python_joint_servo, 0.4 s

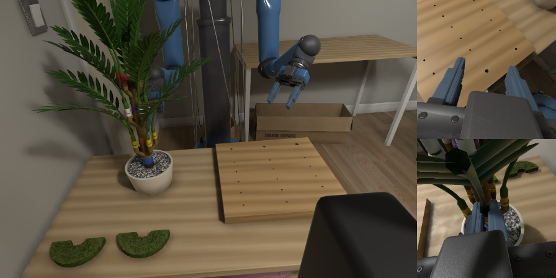R joints 12 -5 120 4 -48 -4, 584 -311 889, 91 -14 -39, -15 -99 0, 10. L joints 9 2 124 40 -94 -44, 515 139 891, 49 -57 -66, -76 -65 0, 60. Torso joints 578. Base. Camera 1266 -165 1264, -84 6 -55, 11 99 -6
right.servo_j([0.211, -0.090, 2.094, 0.077, -0.839, -0.074])
right.gripper.move(0.010)
left.servo_j([0.153, 0.040, 2.162, 0.694, -1.640, -0.762])
left.gripper.move(0.060)
torso.move(0.578)
base.move(0.000, 0.000, 0.000)

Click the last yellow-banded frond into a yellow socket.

right.servo_j([0.211, -0.090, 2.093, 0.077, -0.838, -0.074])
right.gripper.move(0.022)
